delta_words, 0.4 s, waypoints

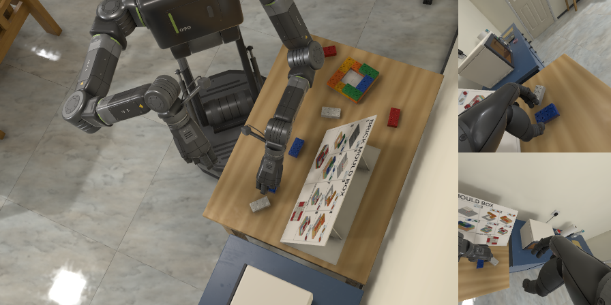R -270 1355 494, 0 100 0, 51 0 -86, 54, tips 15 12 124, 23 81 125, 6 81 125, -10 40 66, -22 39 59. L -134 1736 524, 1 100 1, 38 -1 93, 38, tips 15 -20 124, 23 -73 125, 6 -73 125, -10 -41 66, -22 -39 60. Base. Camera 1801, -14 93 34, 99 15 0

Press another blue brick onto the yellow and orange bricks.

R right 1 away 1 tipaway 0 close 1t500500500i500500500m500500500r500500500l500500500 L left 6 down 16 near 6 cw 1 open 1t500501500i500500500m500500500r500500501l500500500 B500500500
